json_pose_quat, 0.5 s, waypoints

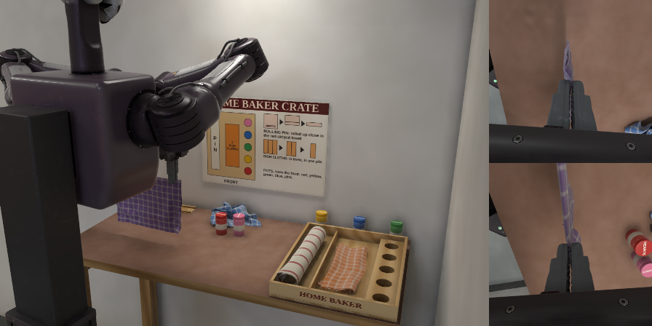R 389 54 223, 0 0 -100, 100 6 0, 2. L 377 257 224, 0 0 -100, 100 6 0, 2. Base. Camera -674 -824 672, 83 49 -28, 51 -86 0
{"right": {"position": [0.389, 0.054, 0.223], "rotation": [0.003, -0.687, -0.727, 0.000], "gripper": 0.002}, "left": {"position": [0.377, 0.257, 0.224], "rotation": [0.001, -0.686, -0.728, 0.001], "gripper": 0.002}, "base": [0.000, 0.000, 0.000]}

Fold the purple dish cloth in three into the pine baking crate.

{"right": {"position": [0.387, 0.046, 0.252], "rotation": [0.003, -0.691, -0.723, 0.001], "gripper": 0.003}, "left": {"position": [0.378, 0.249, 0.253], "rotation": [0.001, -0.690, -0.723, 0.002], "gripper": 0.003}}
